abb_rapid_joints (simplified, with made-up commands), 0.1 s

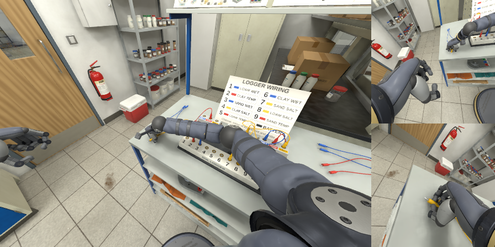R joints 63 20 -75 76 40 -59 43, 650 -34 -2, 0 1 -100, 95 30 0, 0, tips 17 35 105, 19 56 107, 7 44 66, -10 40 58, -21 40 52. L joints 98 76 -87 102 115 -63 0, 499 298 243, -17 -30 -94, -86 51 -1, 14, tips 17 -27 107, 17 -68 108, 6 -43 74, -10 -41 66, -21 -39 60. Torso joints 711. Base. Head -22 42. Camera 128 -32 569, 69 -28 -67, -38 -92 0
T_ROB_R: MoveAbsJ [62.8,19.7,-75.2,75.9,40.3,-58.8,42.7], v10, fine, tool0;
T_ROB_R: g_MoveTo 0.0;
T_ROB_R: Set_thumb [17.0,35.5,105.2];
T_ROB_R: Set_index [19.1,55.9,106.8];
T_ROB_R: Set_middle [6.6,43.7,65.6];
T_ROB_R: Set_ring [-9.5,40.3,58.1];
T_ROB_R: Set_little [-21.2,40.2,52.4];
T_ROB_L: MoveAbsJ [98.2,76.2,-87.4,102.4,114.8,-63.2,-0.3], v10, fine, tool0;
T_ROB_L: g_MoveTo 13.9;
T_ROB_L: Set_thumb [17.4,-26.7,106.6];
T_ROB_L: Set_index [17.4,-67.7,107.9];
T_ROB_L: Set_middle [6.2,-43.4,74.0];
T_ROB_L: Set_ring [-10.1,-40.5,66.1];
T_ROB_L: Set_little [-21.5,-38.9,59.6];
Set_torso [711.1];
Set_base [0.0,0.0,0.0];
Set_head [-22.3,42.1];

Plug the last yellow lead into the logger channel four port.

T_ROB_R: MoveAbsJ [65.4,20.8,-76.1,77.5,42.3,-59.7,41.4], v150, fine, tool0;
T_ROB_R: Set_thumb [20.3,53.0,95.5];
T_ROB_R: Set_index [22.3,39.9,96.7];
T_ROB_R: Set_middle [6.6,44.7,63.6];
T_ROB_R: Set_ring [-10.5,41.3,57.1];
T_ROB_R: Set_little [-21.2,41.2,51.4];
T_ROB_L: MoveAbsJ [98.1,76.2,-87.4,102.5,114.8,-63.2,-0.3], v10, fine, tool0;
T_ROB_L: Set_thumb [17.5,-26.5,106.8];
T_ROB_L: Set_middle [6.2,-43.4,74.1];
T_ROB_L: Set_little [-20.6,-39.0,59.6];
Set_head [-22.2,42.1];
